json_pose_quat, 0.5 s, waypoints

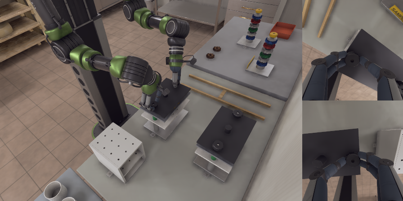R 497 -116 208, -1 -1 -100, 1 -100 1, 26, tips 0 -23 144, 12 20 145, -12 21 145. L 494 53 206, 0 1 -100, 49 -87 -1, 28, tips 0 23 145, 12 -22 146, -12 -22 145. Base. Camera 870 -500 800, -48 48 -73, 77 64 -9
{"right": {"position": [0.497, -0.116, 0.208], "rotation": [0.003, 1.000, 0.007, -0.004], "gripper": 0.026, "thumb": [0.000, -0.023, 0.144], "index": [0.012, 0.020, 0.145], "middle": [-0.012, 0.021, 0.145]}, "left": {"position": [0.494, 0.053, 0.206], "rotation": [0.007, -0.967, -0.253, -0.001], "gripper": 0.028, "thumb": [0.000, 0.023, 0.145], "index": [0.012, -0.022, 0.146], "middle": [-0.012, -0.022, 0.145]}, "base": [0.000, 0.000, 0.000]}

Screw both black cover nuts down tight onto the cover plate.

{"right": {"position": [0.498, -0.116, 0.208], "rotation": [-0.006, 0.843, -0.538, -0.003], "gripper": 0.011, "thumb": [0.000, -0.011, 0.140], "index": [0.012, 0.011, 0.142], "middle": [-0.012, 0.011, 0.142]}, "left": {"position": [0.494, 0.052, 0.207], "rotation": [0.000, -0.949, 0.315, -0.004], "gripper": 0.011, "thumb": [0.000, 0.012, 0.141], "index": [0.012, -0.014, 0.143], "middle": [-0.012, -0.014, 0.143]}}
